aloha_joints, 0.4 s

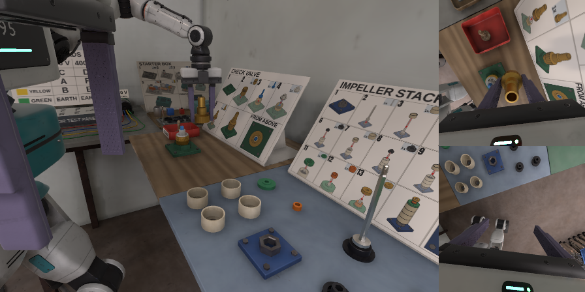R joints 106 56 -80 120 -69 105 -112, 358 -227 227, 0 0 -100, 0 -100 0, 128. L joints -38 125 25 102 114 -68 129, 443 382 113, 1 0 -100, 98 22 1, 55. Torso joints 316. Base. Camera 471 -412 330, 4 92 -38, 100 -4 2
[-0.663, 2.185, 0.439, 1.780, 1.992, -1.178, 2.252, 0.43, 1.858, 0.974, -1.391, 2.092, -1.210, 1.841, -1.957, 1.00, 0.316, 0.000, 0.000, 0.000]

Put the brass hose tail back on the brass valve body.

[-0.467, 2.126, 0.329, 2.046, 1.941, -1.185, 2.632, 0.32, 1.858, 0.974, -1.391, 2.092, -1.211, 1.840, -1.957, 1.00, 0.316, 0.000, 0.000, -0.001]
